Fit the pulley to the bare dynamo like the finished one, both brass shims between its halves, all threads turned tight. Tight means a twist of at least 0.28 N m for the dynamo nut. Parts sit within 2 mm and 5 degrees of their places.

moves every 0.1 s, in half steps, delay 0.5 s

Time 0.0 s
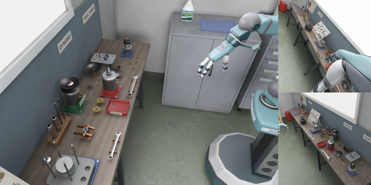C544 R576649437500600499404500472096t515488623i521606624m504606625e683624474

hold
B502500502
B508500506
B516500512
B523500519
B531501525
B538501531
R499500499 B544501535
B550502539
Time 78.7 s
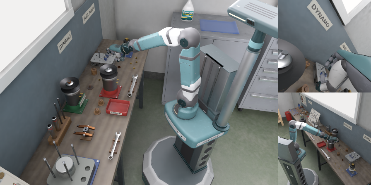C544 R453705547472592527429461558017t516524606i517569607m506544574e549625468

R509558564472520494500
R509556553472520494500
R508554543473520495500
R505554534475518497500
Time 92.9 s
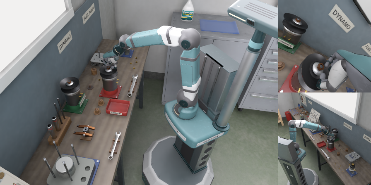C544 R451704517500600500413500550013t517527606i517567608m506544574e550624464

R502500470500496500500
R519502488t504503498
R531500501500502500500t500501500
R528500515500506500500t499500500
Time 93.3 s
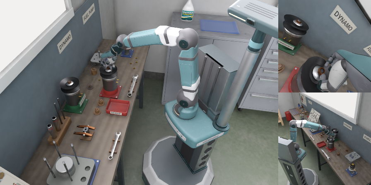C544 R447704515500600500412501547015t512525608i517567608m506544574e548625465

R518502527500508500500
R509502533500508500500i500496499
R494500528i500495499
R478500518
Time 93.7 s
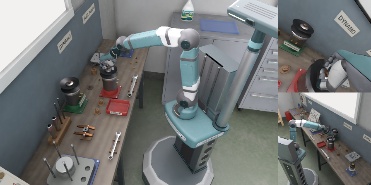C544 R449704511500600500411500545012t519528606i517567608m506544574e552624463

R472500505500498500500i500499500
R475500485500494500500i500501500
R479500473500492500500i500501500
R491500467500494500500t505502499
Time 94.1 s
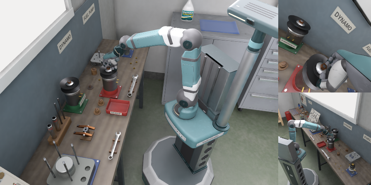C544 R451704516500600500413500549013t517528606i517567608m506544574e551624464

R502502473500496500500
R519502488500500500500t504503499
R530498499500502500500t500501500
R527498513500506500500t499500500
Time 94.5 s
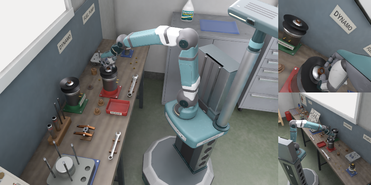C544 R447704516500600500412500547014t512526607i517566608m506544574e548625465

R521502527500508500500
R509502533499508499500t499499500i500496499
R494500528i500495499
R478500518
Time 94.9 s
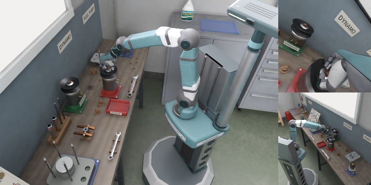C544 R449704511500600500411500545012t519528606i517567608m506544574e552624463

R472500505501498501500i500499500
R475500485501494501500i500501500
R479500473500492500500
R489500469500494500500t505502499
